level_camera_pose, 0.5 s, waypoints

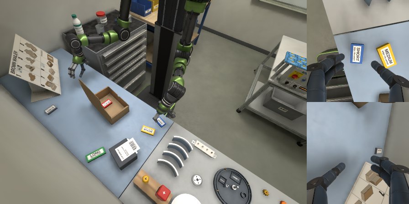R -499 752 726, -24 77 -60, -27 -64 -72, 58, tips 0 -38 146, 12 38 147, -12 37 147. L 103 784 425, 0 100 0, -79 0 -62, 62, tips 0 39 145, 12 -38 147, -12 -40 147. Base. Camera 1711, 5 82 57, 100 -7 0
R375688432476577440473436428058t500500500i500500500m500500500 L526696356500600500421500438062t500500500i500500500m500500500 B500500500

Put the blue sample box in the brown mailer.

R375688432476577440473436428059 L526705357500600500421500439057t500499500i500502500m500503500 B500501500
